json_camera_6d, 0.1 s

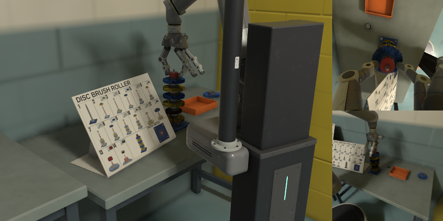R 35 -171 1657, 0 94 33, 80 20 -57, 46, tips 0 -36 176, 30 125 157, 0 34 178, -30 125 157. Base. Camera 651, 0 -94 -34
{"arm": {"position": [0.035, -0.171, 1.657], "rotation": [0.605, -0.265, 0.751, 0.796, 0.199, -0.571], "gripper": 0.046, "thumb": [0.000, -0.036, 0.176], "index": [0.030, 0.125, 0.157], "middle": [0.000, 0.034, 0.178], "ring": [-0.030, 0.125, 0.157]}, "base": [0.000, 0.000, 0.000]}

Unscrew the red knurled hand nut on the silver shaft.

{"arm": {"position": [0.035, -0.171, 1.657], "rotation": [0.843, -0.182, 0.507, 0.539, 0.283, -0.794], "gripper": 0.046, "thumb": [0.000, -0.036, 0.176], "index": [0.030, 0.124, 0.157], "middle": [0.000, 0.034, 0.178], "ring": [-0.030, 0.125, 0.157]}, "base": [0.000, 0.000, 0.000]}
